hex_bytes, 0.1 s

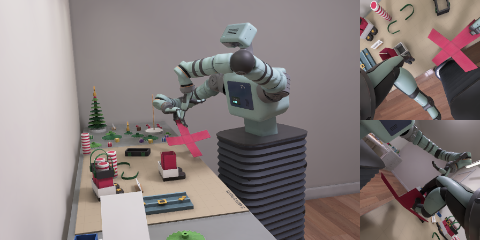R -8 381 1758, 29 82 -50, 42 -58 -70, 0, tips 15 30 90, 16 40 91, 5 38 54. L 64 302 1589, 65 69 32, 61 -73 31, 81, tips 12 31 89, 18 -110 90, 4 -111 90. Base. Camera 539, -1 20 98, 100 3 0

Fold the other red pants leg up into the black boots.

7E48B579B7B67C4816FF080080080080080080080080080075B78573C8117C585C000800800800800800800800800800800800800
